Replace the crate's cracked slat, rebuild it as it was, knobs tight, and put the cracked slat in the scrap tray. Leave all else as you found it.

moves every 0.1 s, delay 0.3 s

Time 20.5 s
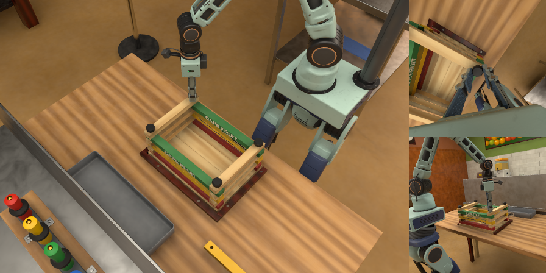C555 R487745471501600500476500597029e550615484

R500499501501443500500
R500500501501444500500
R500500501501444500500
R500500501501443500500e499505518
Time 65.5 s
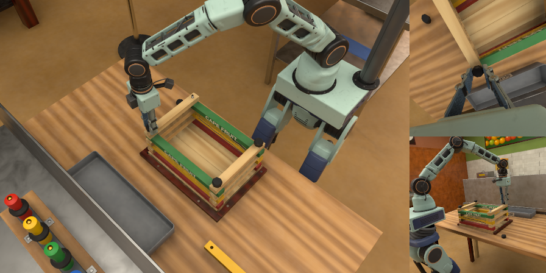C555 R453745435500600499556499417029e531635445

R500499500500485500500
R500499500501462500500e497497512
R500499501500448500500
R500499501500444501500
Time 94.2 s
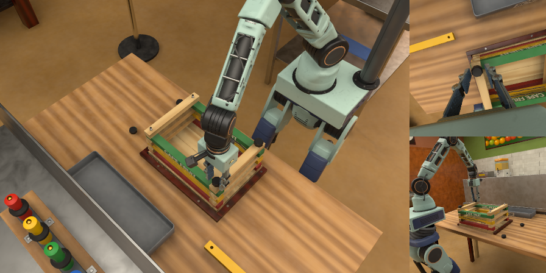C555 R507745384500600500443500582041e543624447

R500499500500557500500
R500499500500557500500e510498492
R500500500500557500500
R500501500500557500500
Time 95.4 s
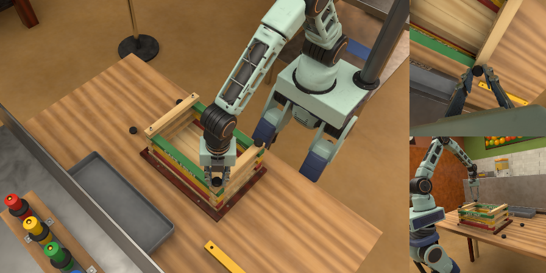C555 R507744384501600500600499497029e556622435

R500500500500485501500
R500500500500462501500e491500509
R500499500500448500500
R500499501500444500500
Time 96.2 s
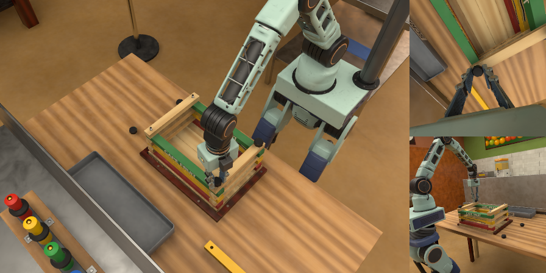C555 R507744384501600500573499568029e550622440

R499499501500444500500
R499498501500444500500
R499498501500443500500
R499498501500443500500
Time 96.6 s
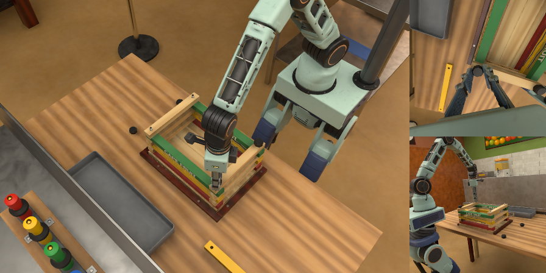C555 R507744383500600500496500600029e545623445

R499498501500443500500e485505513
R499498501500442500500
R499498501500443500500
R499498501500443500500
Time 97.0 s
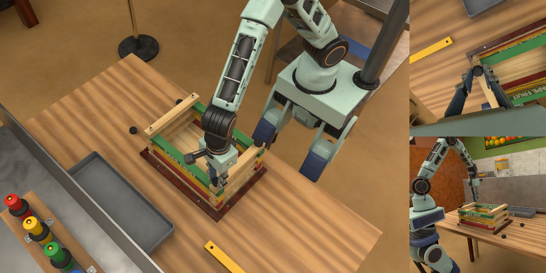C555 R507744383500600500423500563029e540625449

R499498501500443500500e485509513
R499497501500444500500
R499497501500443500500
R499497501500443500500
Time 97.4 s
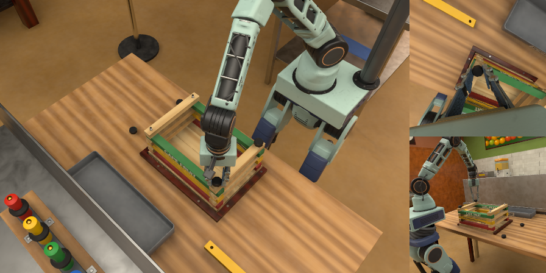C555 R508744383501600500402501483029e534628454

R499497502500443500500e484512513
R499497502500442500500
R500497502500443500500
R500498502500444500500e485515511
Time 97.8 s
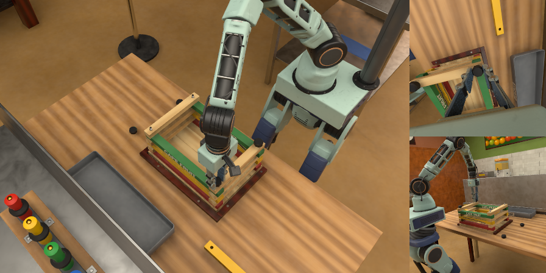C555 R507744383501600500448500415029e527633459

R500500501501459500500
R500501502501481500500
hold
hold
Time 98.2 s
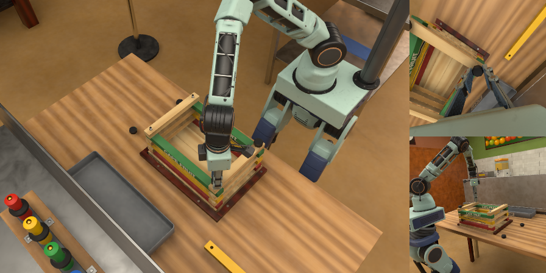C555 R507743383500600500527500404029e522639464

R501490501500502500500
R502479500500506500500
R507477495500523500500
R512483490500541499500
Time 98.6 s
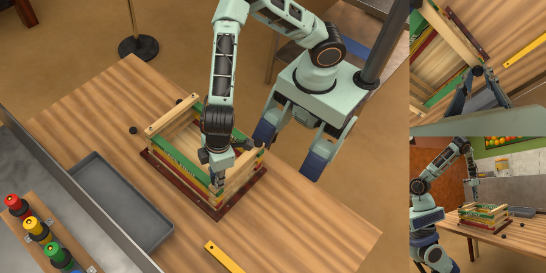C555 R507743383500600500536500407029e522638464

R515493486500550499500e517486483
R515503486500552500500e515491481
R515511486500553500500e514493479
R515515487500553500500e514494477
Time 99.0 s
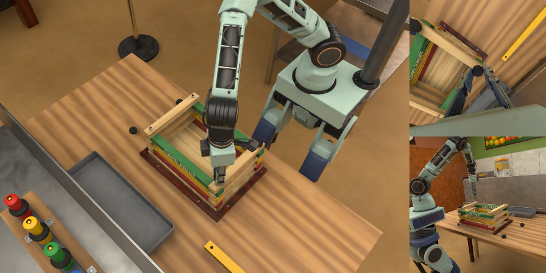C555 R510734381500600500495500400029e529631460

R514519487500553500500e513496476
R514523486499554500500e511500475
R514528486499554500500e510503474
R515534487500554500500e509507471
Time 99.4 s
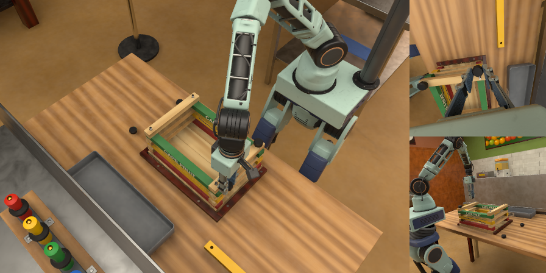C555 R517739375500600500426500433029e534629450

R514543487500551500500e507512468
R512550488499547500500e504518466
R509554491499536500500e500522468
R506553494500523500500e497525471
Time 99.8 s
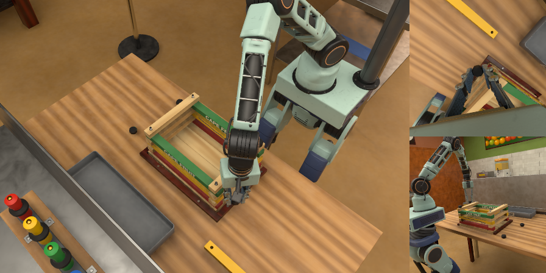C555 R523753369500600501400500506029e538633437

R503543497500511501500e496522479
R501530499499503501500e497516488
R500519500
R500512500
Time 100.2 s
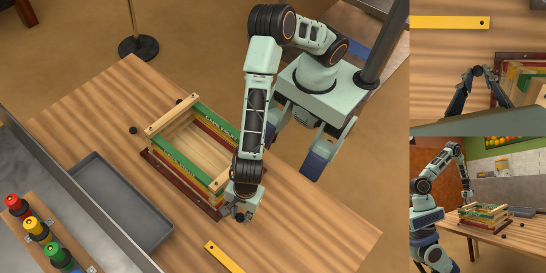C555 R526776366501600501414500551029e537643425

R500506500
hold
hold
R500500500500500500523
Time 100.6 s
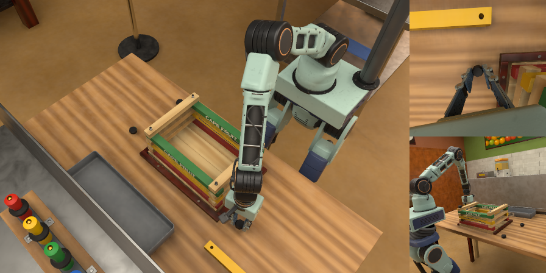C555 R526784366500600500414500551029e536646422

hold
hold
hold
hold
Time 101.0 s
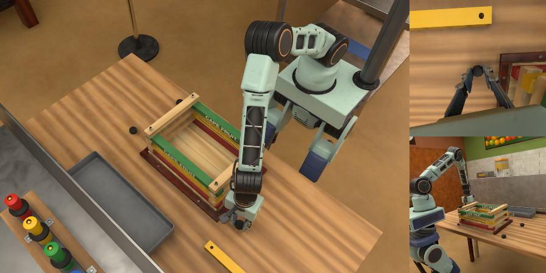C555 R527784366500600500414500551035e536646422

hold
R500494500
R500483500
R500468502500505500500
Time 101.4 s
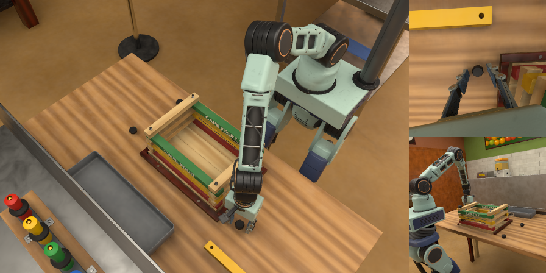C555 R526784366500600500414500551052e536646422

R502454507500512500500
R504448513500525499500
R506450521500540499500
R507458525500550499500
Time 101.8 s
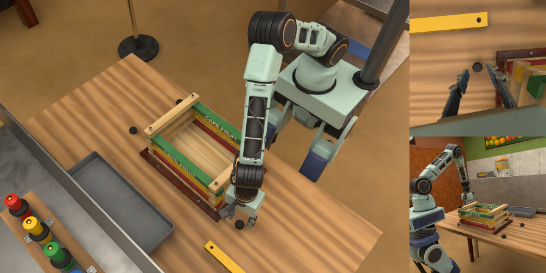C555 R527771367500600500419500558052e540638428

R508466527500553499500
R508472528501554499500e529474520
R508477528501554499500e527479519
R508479529501554500500e527481519
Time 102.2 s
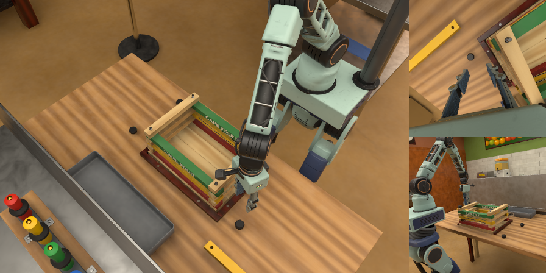C555 R530752377500600499474501597052e553622438

R508481530501554500500
R508483530500553499500
R509485531500554499500
R509486533501554500500
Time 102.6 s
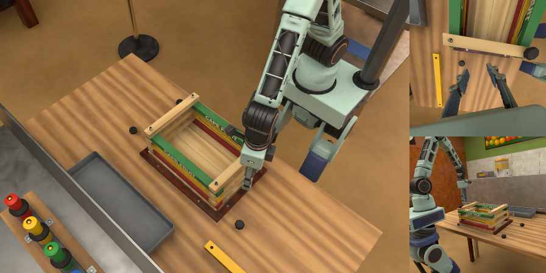C555 R533742390500600500552501586052e565613447

R509487535501554500500
R510488537501552499500
R511490540501549499500
R510493536501539499500
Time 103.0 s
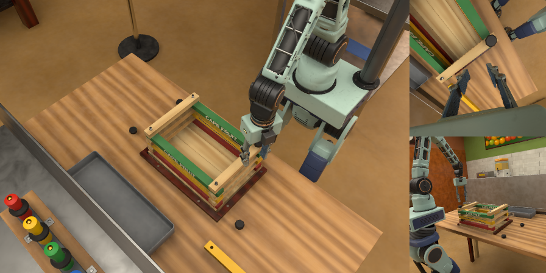C555 R537736404499600500598501522052e577608457

R507496527501523500500
R504499516501510500500
hold
R500500501
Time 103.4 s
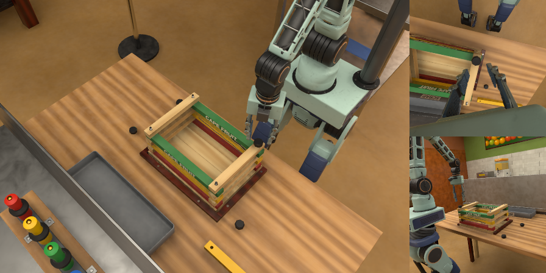C555 R541733418500600500594500466052e586605468

hold
hold
R500507499500500500500
R500515499
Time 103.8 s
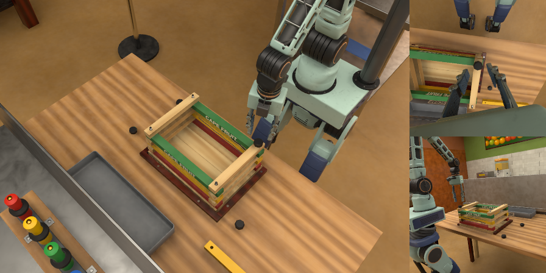C555 R541733420500600500593500464052e586605469

R500522499
R500523500500501500500
R500520500
R500516500
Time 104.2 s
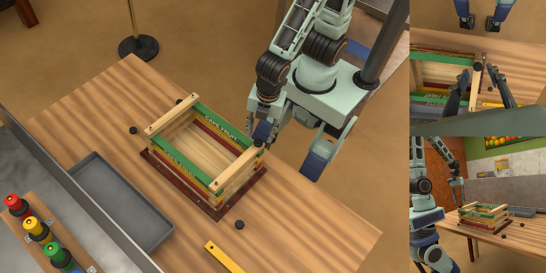C555 R541738420500600501593500464052e583605465

R500509500
hold
hold
R500499500500500500460
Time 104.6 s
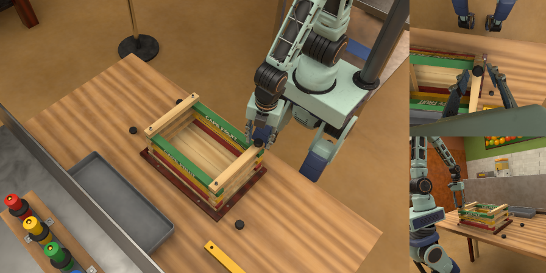C555 R541745420500600501593500463052e579607461

R500500500500500500460
R500500500500500500460
R500500500500500500460
R500500500500500500470
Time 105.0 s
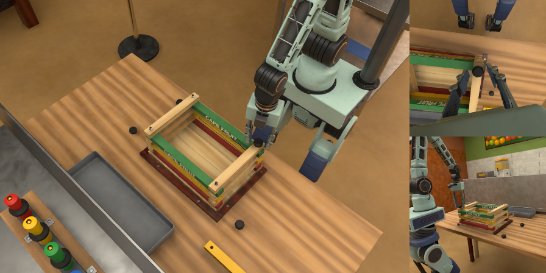C555 R541745420500600500593500463043e579607461

hold
hold
hold
R500500500500476500500
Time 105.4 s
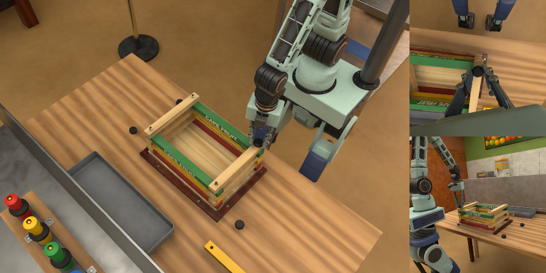C555 R541745420500600501593500463029e579607461

R500500500500453500500
R500500500500443500500
R500500500500443500500
R500500500500443500500
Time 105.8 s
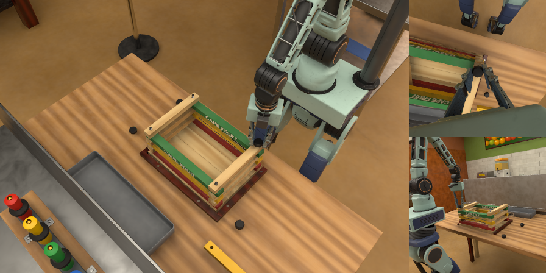C555 R541745420500600501600500495028e579607461

R500500500500443500500
R500500500500443500500
R500500500500443500500
R500500500500443500500
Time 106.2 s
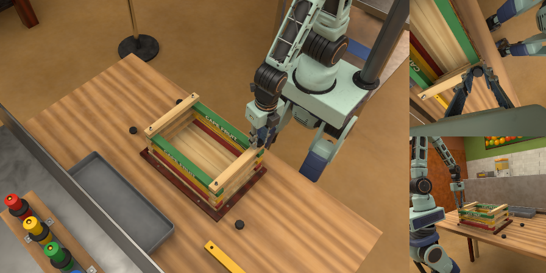C555 R541745420500600500570500572028e578607461

R500500500500444500500
R501500500500444500500
R501500500500443500500
R501500501500444500500
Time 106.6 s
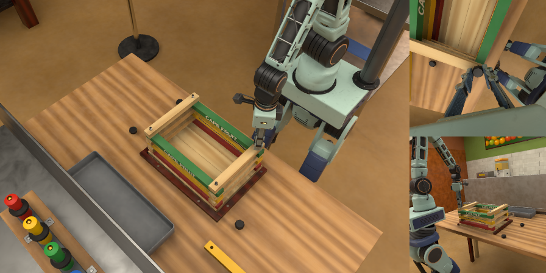C555 R541745420500600500493500600028e577607462

R500500501500443500500
R500500501500443500500
R500500501500443500500
R500500501500443500500
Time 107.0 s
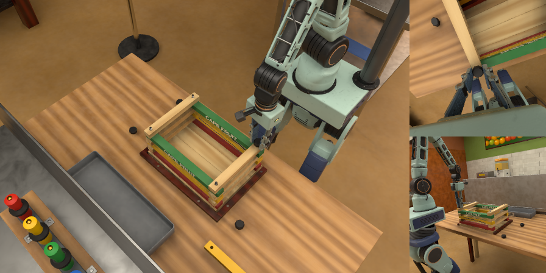C555 R541745419500600500420500560028e577607462

R500500501500444500500e496500504
R500500501500443500500
R500500501500444500500
R500500501500443500500
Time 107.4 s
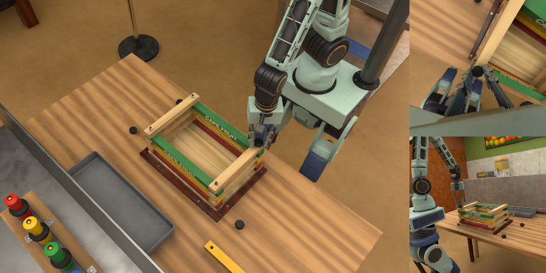C555 R542745419501600500402501480028e576607463

R499500501500443500500
R499500501500443500500
R499500501500448500513
R499500501500467500500
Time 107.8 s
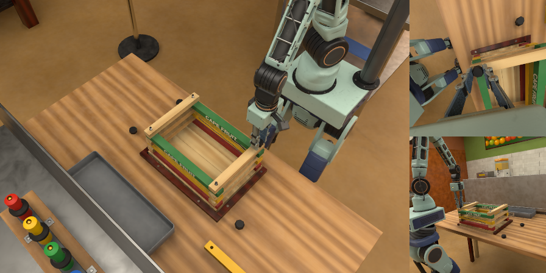C555 R542745419501600500450500414028e575607464

hold
R500500500500498500500
R500500500500504500500
R500500500500524500500
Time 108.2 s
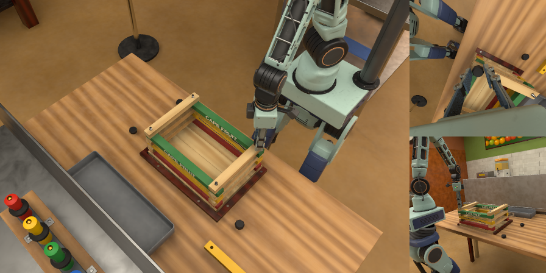C555 R541745420501600500498500400042e574607465

R500500500500545500500
R500500499500556501500
R500500500500558501500
R500499500500558500500
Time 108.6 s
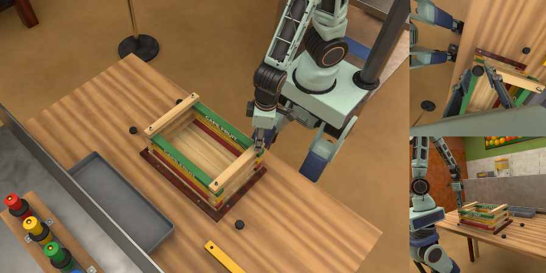C555 R542745420501600500465500406042e575607465

R500499500500557500500
R500500500500558500500
R500500500500557500500
R500500500500557500500
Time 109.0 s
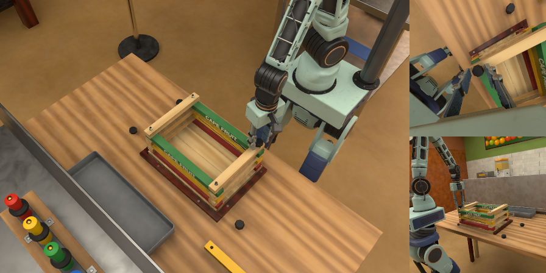C555 R541745420500600500406500466042e576607464

R500500500500557500500
R500500500499558500500
R500500500499557500500
R500500500500557500500
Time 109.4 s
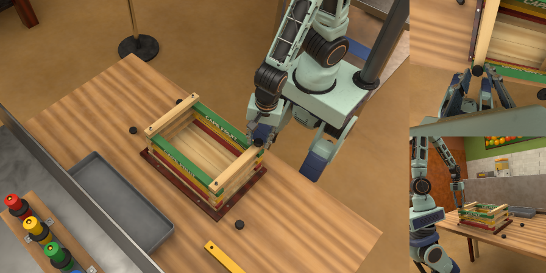C555 R542745420500600501413500549042e577607463

R500500500500557500500
R500500499500557500500
R500500500500558500500
R500500500500557500500
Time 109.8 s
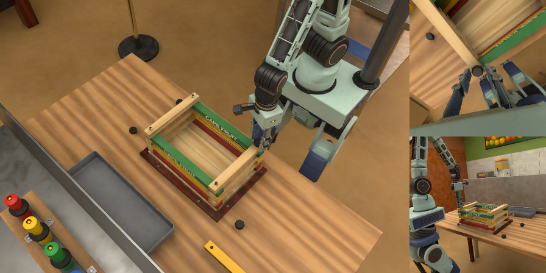C555 R541745420500600500479500598042e578606462

R500500500500558500500
R500500500500557500500
R500500500500557500500
R500500500500558500500
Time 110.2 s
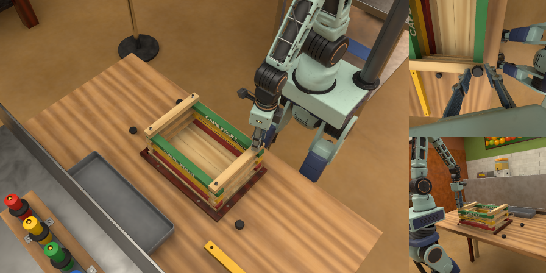C555 R541745420500600500561499580042e578607462

R500500500500554500460
R500500500500534500500
hold
hold
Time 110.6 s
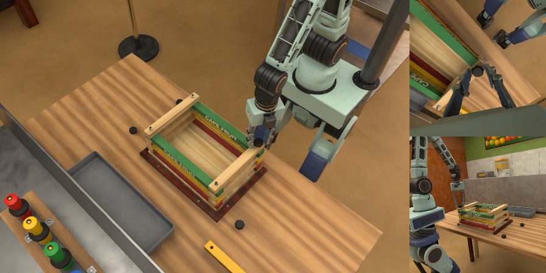C555 R541745420501600501600499508042e579607461

hold
hold
R500500500500496500500
R500500500500476500500
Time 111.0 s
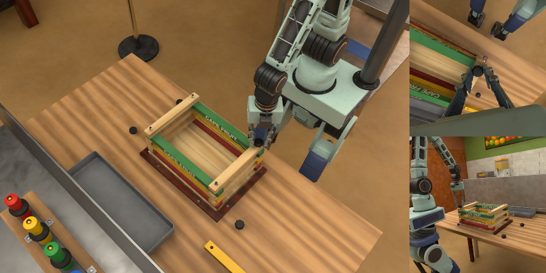C555 R541745420501600501600499498029e579607461

R500500500500455500500
R500500500500444500500
R500500500500443500500
R500500500500442500500
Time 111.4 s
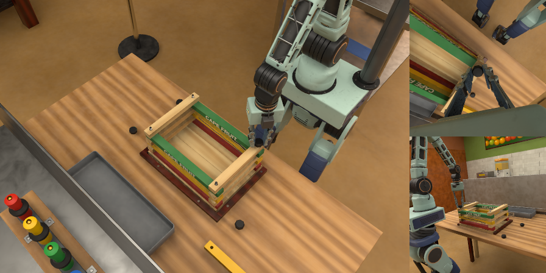C555 R541745420500600501595499531029e579607461

R500500500500442500500
R500500500500442500500
R500500500500442500500
R500500500500443500500
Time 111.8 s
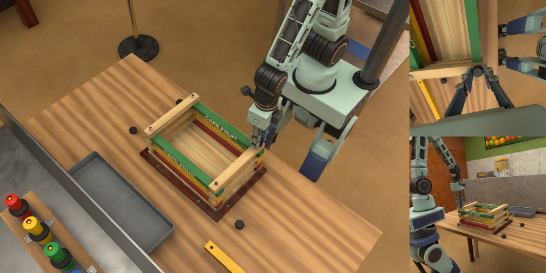C555 R541745420500600501539499592029e578607462

R500500500500443500500
R500500501500443500500
R500500501500443500500
R500500501500443500500e495500504
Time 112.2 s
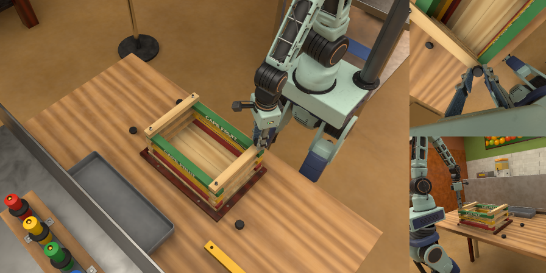C555 R541745420500600500456500590029e578607462

R500500501500443500500
R500500501501442500500
R500500501501443500500
R500500501500442500500
